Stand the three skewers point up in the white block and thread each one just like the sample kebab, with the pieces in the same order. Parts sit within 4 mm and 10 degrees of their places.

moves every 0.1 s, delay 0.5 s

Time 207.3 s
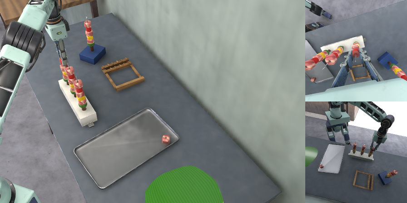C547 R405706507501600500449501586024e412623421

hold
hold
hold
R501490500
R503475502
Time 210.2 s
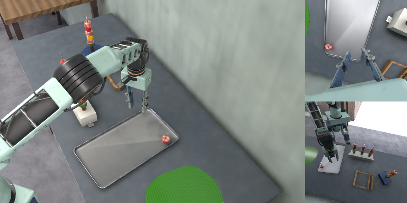C547 R488724456500600500407500537043e458620381

R515505488500496499500
R506503494
R502501499
R501499500500500500500
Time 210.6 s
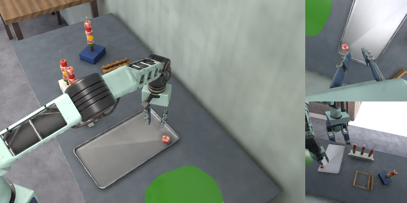C547 R506730442499600500402499522043e465627372

R500499500
hold
hold
hold
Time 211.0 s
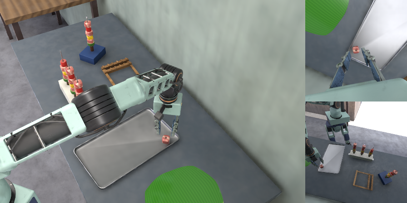C547 R514733435500600500401500515043e468630368

R500511503
R501521505
R500524504
R500520501
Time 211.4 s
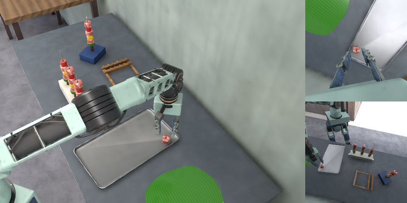C547 R514733435500600500401500515043e468630368

R500517500
R500512500
R500506500500499500500
R500502500
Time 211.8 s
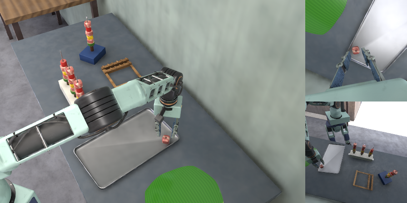C547 R514739437500600500401500515043e469633370

hold
R500501500500500500481
hold
hold
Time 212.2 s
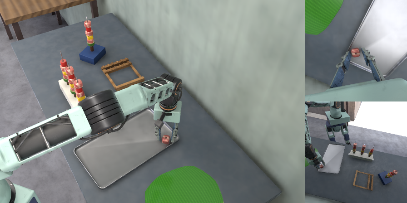C547 R514745437500600500401500515043e470637371

hold
R500497500500501500500
R500484500500503500500
R498470502500505500500
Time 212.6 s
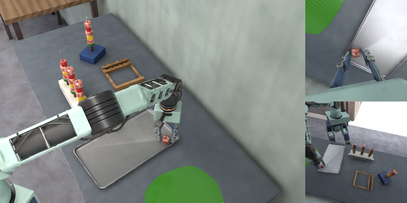C547 R514745437500600500401500514037e470638372

R487465510500507500500e492478499
R475467518500509500500e489477504
R467472524499509500500e486478511
R463475527500509500500
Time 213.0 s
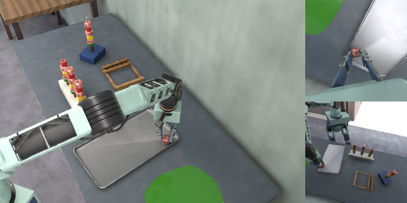C547 R514744437500600500401500516029e470637372

R462478527500509500500
R462478528500509501500
R462478528500508501500
R462479528500508501500
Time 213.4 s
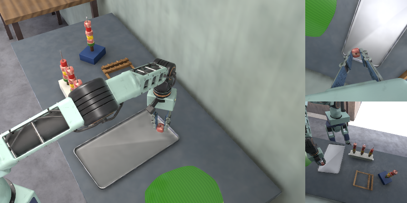C547 R506730442501600500404501527028e466628372

R462479527500509500500e484489515
R462478527500509500500
R461477528500508500500
R462478527500508500500
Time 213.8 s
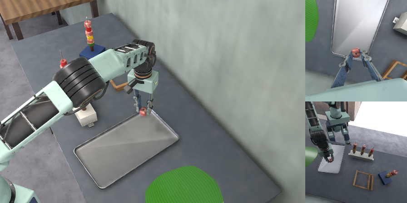C547 R489720454501600500408501540028e459619378

R463479527500509500500
R462478528500509501500
R462478528500508500500e483498518
R462479527500508500500
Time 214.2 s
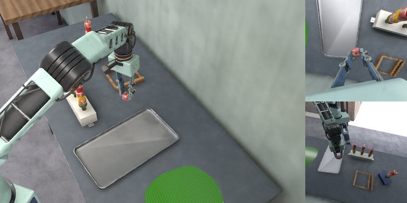C547 R472710465501600500414501551028e451613385

R463480526500509500500
R462479527500509500500
R462478528500508500500
R462479528500508500500
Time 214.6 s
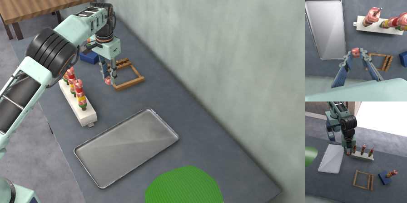C547 R455701477500600500422501562028e441610393

R461481528501509500500
R460482528501509500500
R460488528500509500500
R461495527500508499500
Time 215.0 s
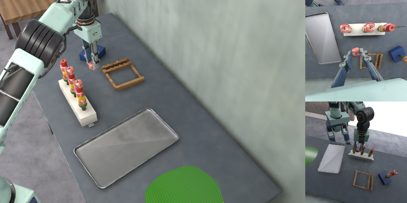C547 R438691489500600499431501572028e432610402

R471500521500506499500
R481501514501504500500
R491501508
R496501504
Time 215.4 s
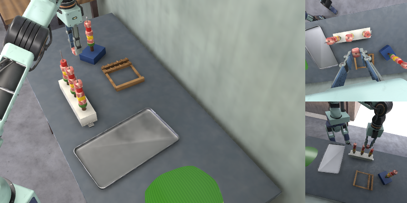C547 R421683501500600500441500581028e421613412

R498501501500500500500
R499500500
hold
hold
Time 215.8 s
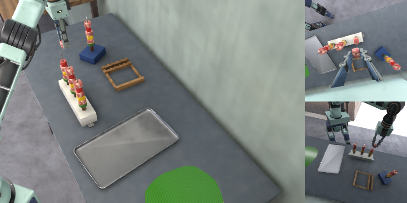C547 R409682509500600500448500586028e409622422

hold
R494500496e504495497
R488502493
R490504494
R494507496
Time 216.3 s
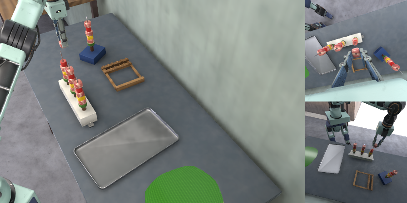C547 R408683509500600500448500586028e408623422

R498509498
R499510499
R500515500
R500521500
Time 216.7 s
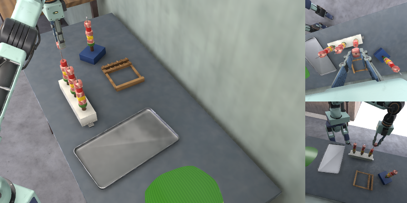C547 R405683507501600500448500586028e409620421

R500525500
R500525500
R500520500
R500512500
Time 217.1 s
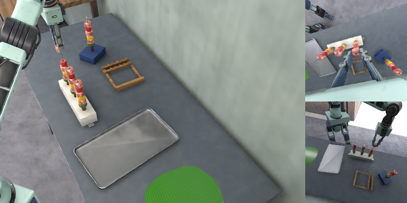C547 R404687507500600500448500586028e410619420

hold
R500501500
hold
hold
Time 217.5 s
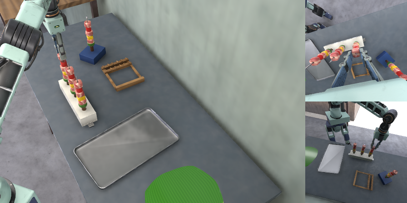C547 R404698507500600500448500586028e412621420

R500501500500500500513
hold
hold
hold
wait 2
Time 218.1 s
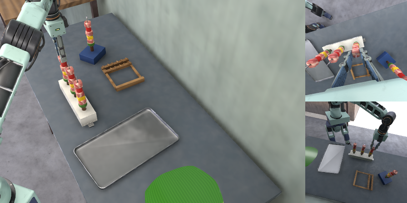C547 R404700507500600500448500586028e412621420

R500490500
R500475500
R497461499500500500540
R491453495500501500540
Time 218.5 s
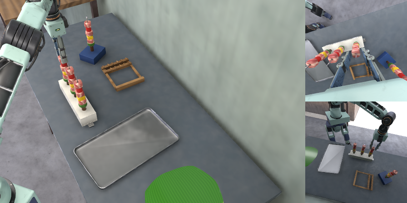C547 R404700507500600500448500586042e412621420

R482455490500500500540e492483492
R471462484500500500540e493478488
R469471482499500500540
R475480486499500500540
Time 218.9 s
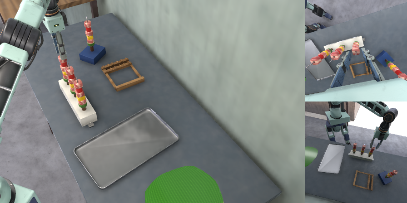C547 R404693507500600500448500586042e412620420

R485489492499500501540
R494495496500500501529
R499498499500500500500
hold
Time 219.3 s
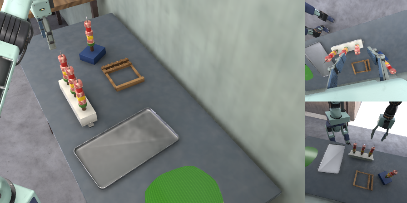C547 R395675501500600501449500586088e408612415

hold
hold
R500500500
hold
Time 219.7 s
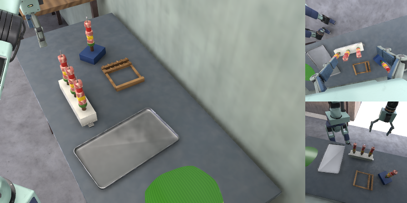C547 R389671498500600500449500586138e406607412

hold
hold
hold
hold
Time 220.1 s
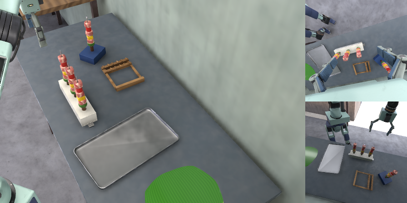C547 R389671498500600500449500586138e406607412

hold
hold
hold
hold
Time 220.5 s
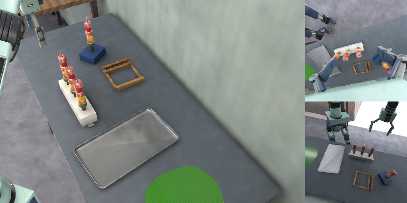C547 R389671498500600500449500586138e406607412

hold
hold
hold
hold
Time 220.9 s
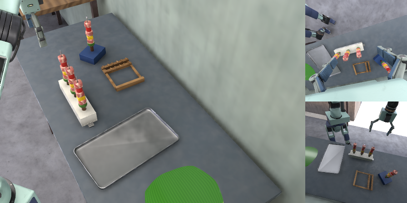C547 R389671498500600500449500586138e406607412

done
